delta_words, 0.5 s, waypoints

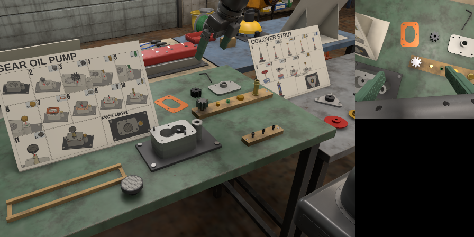R 95 316 876, -29 91 28, 69 0 72, 110. Camera 1401, -1 54 84, 100 3 0

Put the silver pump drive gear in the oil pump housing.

R down 113
